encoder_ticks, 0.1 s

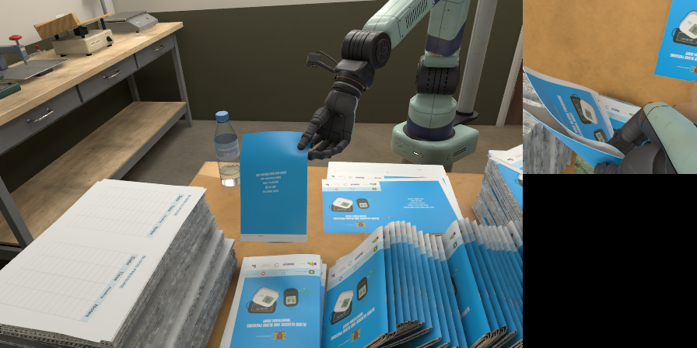R joints -36 26 -24 87 15 26 166, 689 196 239, 94 31 -17, -13 -15 -98, 0, tips 17 39 125, 22 51 126, 5 51 128, -13 47 122, -28 49 110. Camera 1079 721 592, -41 -74 -53, -85 53 -8
1638,2349,1778,3035,2216,2342,3942,0,17,39,125,22,51,126,5,51,128,-13,47,122,-28,49,110

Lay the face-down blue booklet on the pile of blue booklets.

1574,2470,1689,2884,2304,2406,3945,1,19,75,106,18,29,116,5,38,120,-13,47,122,-28,50,110
